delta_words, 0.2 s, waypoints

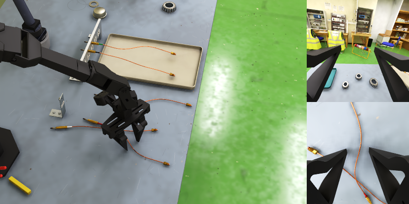R -38 1157 906, 11 98 -13, -70 -2 -71, 44. L 16 899 1704, 96 0 -28, -28 -4 -96, 66. Camera 1169, 2 74 68, 100 -2 0

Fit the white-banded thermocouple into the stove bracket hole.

R up 1 away 1 tipaway 0 open 1 L right 0 tipaway 0
